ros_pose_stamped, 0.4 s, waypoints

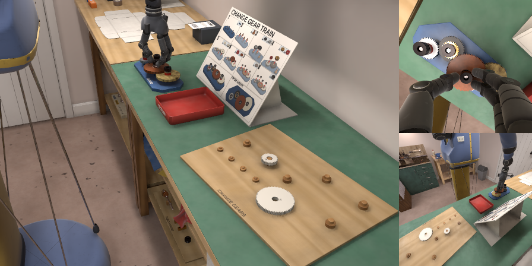R 560 208 941, -1 1 -100, 68 -74 -1, 25, tips 0 -24 176, 15 23 177, -15 23 178. Base. Camera 317 -1288 1571, 23 81 -54, 96 -27 1
pose: {position: {x: 0.5597, y: 0.2080, z: 0.9410}, orientation: {x: -0.932, y: -0.363, z: 0.003, w: 0.005}}
gripper: {position: 0.0250}
thumb: {thumb_x: 0.0000, thumb_y: -0.0245, thumb_z: 0.1762}
index: {index_x: 0.0152, index_y: 0.0231, index_z: 0.1769}
middle: {middle_x: -0.0152, middle_y: 0.0230, middle_z: 0.1776}
base: {forward: 0.0000, left: 0.0000, turn_left: 0.000}

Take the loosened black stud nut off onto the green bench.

pose: {position: {x: 0.5604, y: 0.2101, z: 0.9410}, orientation: {x: -0.999, y: 0.042, z: 0.005, w: 0.002}}
gripper: {position: 0.0310}
thumb: {thumb_x: 0.0000, thumb_y: -0.0270, thumb_z: 0.1762}
index: {index_x: 0.0152, index_y: 0.0262, index_z: 0.1779}
middle: {middle_x: -0.0152, middle_y: 0.0258, middle_z: 0.1777}
base: {forward: -0.0001, left: 0.0000, turn_left: 0.000}
